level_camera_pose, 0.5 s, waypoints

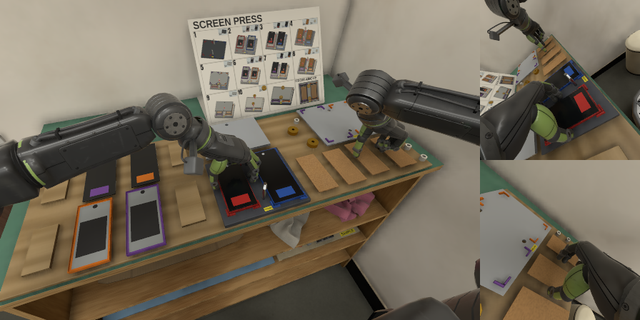R 336 423 446, 1 100 0, 94 -1 34, 61, tips 15 9 124, 23 85 126, 6 85 125, -10 40 67, -21 39 60. L -14 426 346, 1 100 1, -95 1 -32, 70, tips 15 -4 124, 24 -90 125, 7 -89 125, -10 -41 63, -21 -39 57. Base. Head -19 46. Camera 465, 0 72 69, 100 0 0
R584606362501600500594499534061t500500500i500500500m500500500r500500500l500500500 L496607336501600501405501468070t500500500i500500500m500500500r500500500l500500500 B500500500 E500500

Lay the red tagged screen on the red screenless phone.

L495606336493600497406493467070t500499500i500501500r500500503l500500502
